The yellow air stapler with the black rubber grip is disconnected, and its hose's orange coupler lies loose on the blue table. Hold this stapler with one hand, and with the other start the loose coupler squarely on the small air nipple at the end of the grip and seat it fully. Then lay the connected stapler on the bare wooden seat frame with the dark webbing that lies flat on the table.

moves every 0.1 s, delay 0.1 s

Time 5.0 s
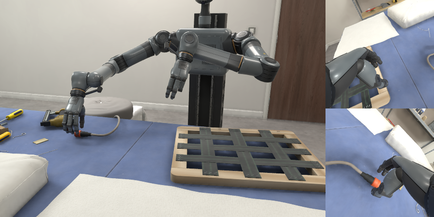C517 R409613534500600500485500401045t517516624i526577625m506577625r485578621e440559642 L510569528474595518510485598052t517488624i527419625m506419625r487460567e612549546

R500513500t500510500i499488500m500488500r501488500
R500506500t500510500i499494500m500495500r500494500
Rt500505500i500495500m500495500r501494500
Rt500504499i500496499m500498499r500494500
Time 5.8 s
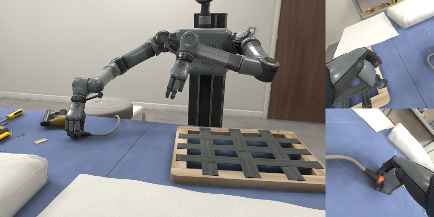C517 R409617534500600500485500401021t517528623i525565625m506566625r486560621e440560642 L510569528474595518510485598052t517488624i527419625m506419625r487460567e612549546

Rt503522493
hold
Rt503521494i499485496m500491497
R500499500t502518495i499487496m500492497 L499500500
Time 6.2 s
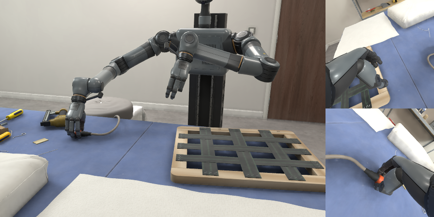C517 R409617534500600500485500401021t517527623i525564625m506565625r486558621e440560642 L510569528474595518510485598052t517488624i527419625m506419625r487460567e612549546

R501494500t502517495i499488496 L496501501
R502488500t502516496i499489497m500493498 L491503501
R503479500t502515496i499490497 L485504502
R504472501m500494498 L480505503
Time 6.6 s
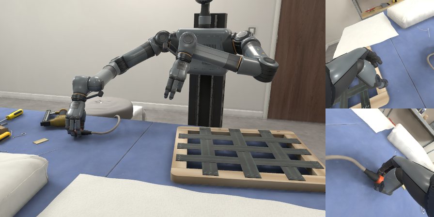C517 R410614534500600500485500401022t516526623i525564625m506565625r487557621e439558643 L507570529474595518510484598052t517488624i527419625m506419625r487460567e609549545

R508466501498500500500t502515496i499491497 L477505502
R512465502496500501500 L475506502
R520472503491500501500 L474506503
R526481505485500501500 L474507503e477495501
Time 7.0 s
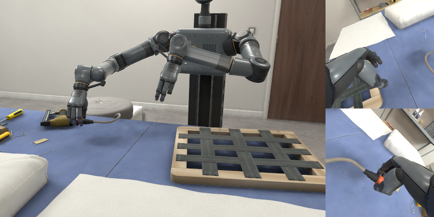C517 R414600534499600495485495401022t516526623i525563625m506565625r486557621e437555649 L496573530474595518510484598052t517488624i527419625m506419625r487460567e598549546

R531488506482499502500t504517496 L474507503
R535492506480498502500 L474506503
R536494505479498501500 L475506503
R536494505478499501500 L475507502
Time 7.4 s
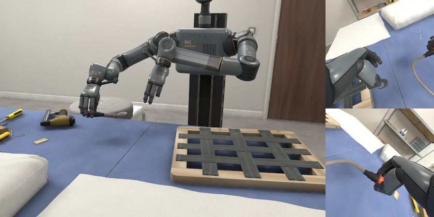C517 R428594535496594467488467406022t515525623i525563624m506565625r487557621e442563665 L485576531474595518510484598052t517488624i527419625m506419625r487460567e588548547

R536493505478499502500 L476506502
R535494505479499502500 L479506502
R529495504483499502500 L484504502
R522497503487499501500 L489502501
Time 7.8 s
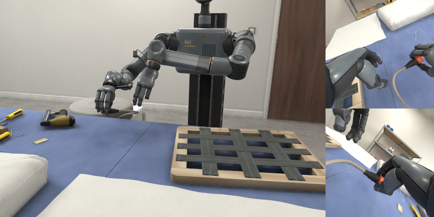C517 R443591537494579439492439421022t515526623i525563624m506565625r487557621e458581673 L475579532474595518510484598052t517488624i527419625m506419625r487460567e579547550

R513498501492500500500 L495501500
L499501500
Rt506517496m500493497
hold
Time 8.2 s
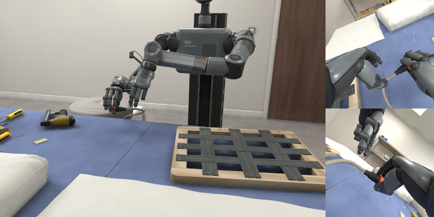C517 R447590537493573432493432427022t515526623i525563624m506565625r487557621e463585674 L472579532474595518510485598052t517488624i527419625m506419625r487460567e578547551

R500500500500500500500
hold
hold
hold
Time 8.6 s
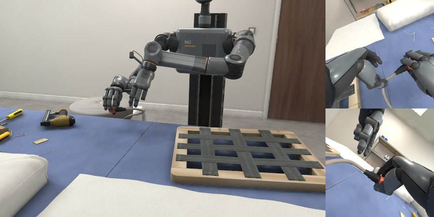C517 R447590537493573432493432427022t516525623i525563624m506565625r487557621e463584674 L472579532474595517510485598052t517488624i527419625m506419625r487460567e578547551

Rt506518495
Lt500498500i500502500m500502500
L491500502500499500500t500495500i500505500m500505500
Rt506519495i499491497m500492497 L480501504m500505500
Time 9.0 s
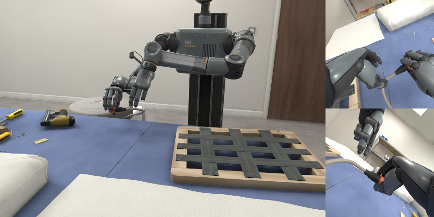C517 R447590537493573432493432427022t516526623i525563624m506565625r487557621e463584674 L472579532474595517509485598051t517487624i527420625m506420625r487460567e576547551

L474504506500498500500t500495500i500505500m500505500
L473506506t500496500i500505500m500505500
L478512506500498500500t500496500i500505500m500505500e479496512
L484519505t500496500i500505500m500505500e486499510
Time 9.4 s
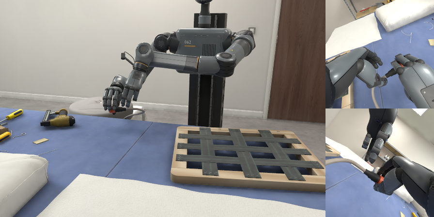C517 R447590537493573432493432427022t516526623i525563624m506565625r487557621e463585674 L461582535474595517507484598039t517482624i526426625m506426625r487460567e565544557

L489519504t500496500i500505500m500505500e490504509
L492516504t500496500i500505500m500505500
L496510502t500496500i500505500m500505500
Lt500495500i500505500m500505500
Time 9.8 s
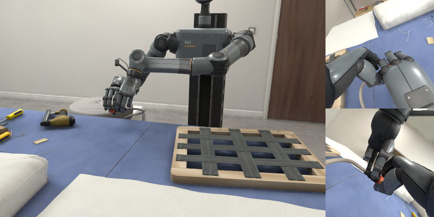C517 R447590537493573432493432427022t516526623i525563624m506565625r487557621e463585674 L456590536474595517506484599028t517477624i525432625m506432625r487460567e562546560

Lt500495500i500505500m500505500
Lt500495500i500505500m500505500
L500500501t500495500i500503500m500505500
Lt500495500i500500499m500505500
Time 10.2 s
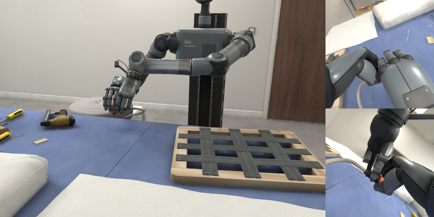C517 R447590537493573432493432427022t516526623i525562624m506565625r487557621e463585674 L456590536473595517506484599018t517472624i525437625m506438625r487460567e562546560

Lt499500500m500505500
Lt500499500i500502500m500501500
Lt501488496i499508498m500505497r500500499
Lt503474491i499515496m500511494r500500497
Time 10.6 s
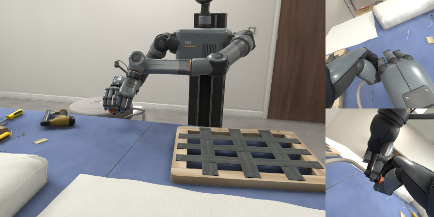C517 R447590537493573432493432427022t516525623i525562624m506565625r487557621e463585674 L456590536473595517506484599016t517471624i525436625m506441625r487460567e562546560

Lt504464484i498520493m500516491
R501500500t506517496i499493498m500493497 Lr500500497
R500500500t502507499i500497499m500497499 Li498520492m500516491r500500497
R499500500t499500500i500501500m500501500 Lr500500497
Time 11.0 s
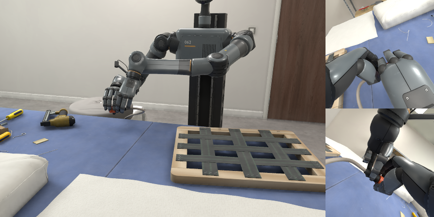C517 R447590537493573432493432427022t517525623i525563624m506565625r487557621e463585674 L456590536473595517506484599012t516468623i525437625m506442624r487460564e562546560

Rt500499500r500501500 Lr500500497
R498500500t500498500i500502500m500502500r500503500
R496500500t500498500i500502500m500502500r500504500 Lr500500497
R494500500t500496500i500505500m500505500r499506500
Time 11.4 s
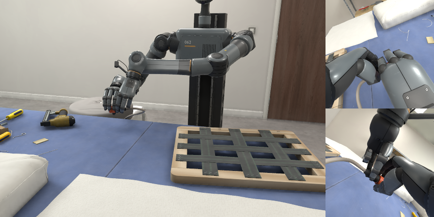C517 R447590537493573432493432427026t516523624i525565624m506567625r486559621e462584674 L456590537473595517506484599011t517468623i525437625m506442624r487460560e562546560

R491499501t500491500i501511501m500510500r499515500
R487499502t501487500i501516501m500515500r498520500 L501499499t505467484r500499498
R480499502t501484500i502519500m500517500r498524500 L509498494499503501500
R472498503501501500500t501483500i502519500m500518500r498518500 L520496486498506502500
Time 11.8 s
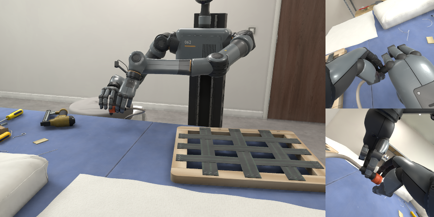C517 R442590538493573432493432427049t517513624i526578625m506579625r485576621e458581675 L456590536473595517507484599011t517467623i525437625m506442624r487459558e564547559

R465498507502504499500t500482500i502518500m500518500r498519500 L532494478497509502500t505467485r500499499
R460498511504509497500t500483499i501515500m500518500r499516499 L540492473496512503500e549504476
R457498517507516494500t500488498i501510499m500514499r499515499 L544492471496513503500e554502478
R457499522510521492500i501508498r499510499 L544492471496514503500e554501483
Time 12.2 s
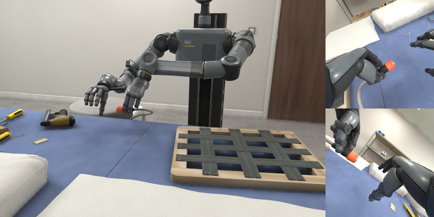C517 R425589542489576436483436426093t517491623i528600625m506601625r483599621e455576677 L470587526472595516521490597011t519467623i525437625m506443624r487458556e584549549

R457500525512525491500t500497499 L544493470496514503500e553499487
R457500525512526491500r500502500 L543493470496513503500
R457500525512526491500 L543494470495513503500t501467485m500514493r500499500
R456500526512526491500 L543496470495514503500
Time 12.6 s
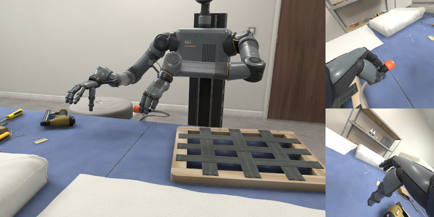C517 R406590554482588455448453429096t517487622i529606623m506607624r482607621e456579674 L489584514470594516540497592011t520468623i525436625m506444624r486458556e606549545

R456500526513526492500e489494483 L544498470496514502500
R456500525513527491500e485490479 L544500470496513502500
R455500525513527491500 L543502470496513503500
R456501525513525492500 L543505469495513503500e533488505
